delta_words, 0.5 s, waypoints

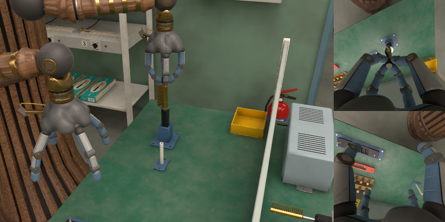R -261 577 746, 0 100 0, 70 0 71, 195, tips 0 -110 179, 109 0 179, 0 109 179, -109 0 179. L -9 517 1123, 0 100 0, -7 0 100, 18, tips 0 19 178, 20 0 178, 0 -19 178, -18 0 178. Camera 1550, 0 50 86, 100 1 0

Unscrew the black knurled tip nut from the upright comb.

R right 0 tipaway 0 L up 2 ccw 61 close 15t500483490i474499484m500526484r526501483
